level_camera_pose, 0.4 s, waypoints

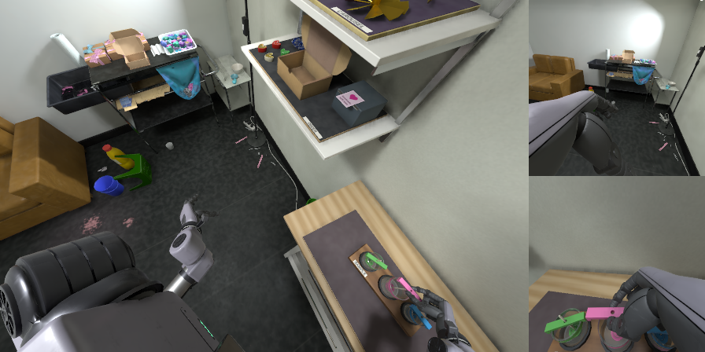R 525 745 -76, -32 79 52, 93 16 33, 3, tips 15 33 124, 21 58 125, 5 45 63, -12 43 55, -28 40 51. L -235 686 222, 34 78 52, 83 1 -56, 96, tips 15 12 123, 26 -105 124, 5 -106 125, -16 -106 122, -40 -102 103. Base. Camera 903, 0 89 46, 100 0 0
R631686231468579552593516533003t500500500i500500500m500500500r500500500l500500500 L441672306534578552583501444096t500500500i500500500m500500500r500500500l500500500 B500500500

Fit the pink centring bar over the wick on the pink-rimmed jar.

R631687231468579553593516533000t504515495i499485494r500499501l500499501
